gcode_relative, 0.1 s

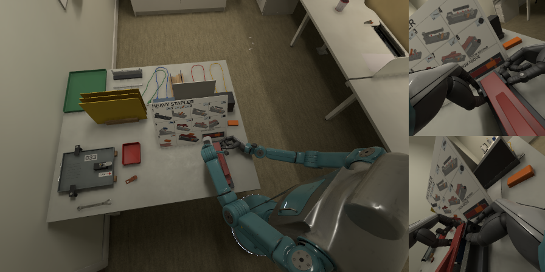R 567 -17 904, 47 88 0, 85 -45 -26, 15, tips 16 25 125, 16 67 126, 7 45 69. L 606 54 911, -8 -14 -99, -88 47 0, 8, tips 16 -30 124, 16 -62 125, 7 -45 63. Base. Camera 362 402 1966, 27 -32 -91, -69 -72 5

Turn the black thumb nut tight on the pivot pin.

T1 G91 G1 X0.0 Y0.0 Z0.0 A0.0 B0.0 C0.0 S11.3
T1 M100 (thumb) -5.5 3.0 0.4
T1 M100 (index) 4.7 -3.1 0.4
T2 G91 G1 X0.0 Y0.0 Z0.0 A0.0 B0.0 C0.0 S0.0
